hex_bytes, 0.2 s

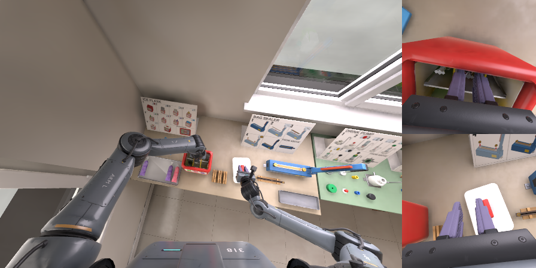R 261 867 107, 11 77 63, 99 0 -17, 26. L -19 910 190, -1 100 8, 99 2 -16, 18. Base. Head 0 69. Camera 1075, 0 93 36, 100 0 0

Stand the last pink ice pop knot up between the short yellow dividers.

800800800800800800B95800800800800800800AD1800800800800800
